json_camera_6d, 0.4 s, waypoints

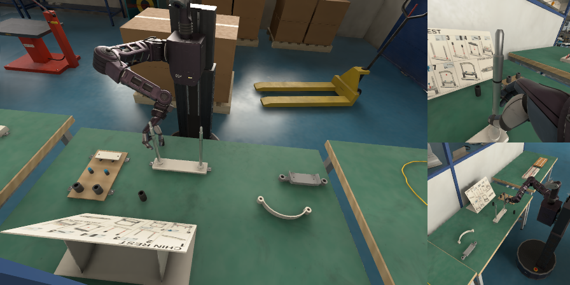R -241 11 799, 26 94 24, -85 34 -40, 25, tips 12 23 105, 19 61 105, 3 60 105, -8 34 55, -18 33 50. Base. Camera 741, 6 -68 -73
{"arm": {"position": [-0.241, 0.011, 0.799], "rotation": [0.455, 0.105, -0.885, -0.853, 0.338, -0.398], "gripper": 0.025, "thumb": [0.012, 0.023, 0.105], "index": [0.019, 0.061, 0.105], "middle": [0.003, 0.060, 0.105], "ring": [-0.008, 0.034, 0.055], "little": [-0.018, 0.033, 0.050]}, "base": [0.000, 0.000, 0.000]}

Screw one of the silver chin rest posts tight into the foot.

{"arm": {"position": [-0.241, 0.011, 0.799], "rotation": [0.455, 0.104, -0.884, -0.853, 0.337, -0.399], "gripper": 0.028, "thumb": [0.012, 0.018, 0.104], "index": [0.020, 0.060, 0.105], "middle": [0.005, 0.060, 0.105], "ring": [-0.008, 0.034, 0.055], "little": [-0.018, 0.033, 0.050]}, "base": [0.000, 0.000, 0.000]}
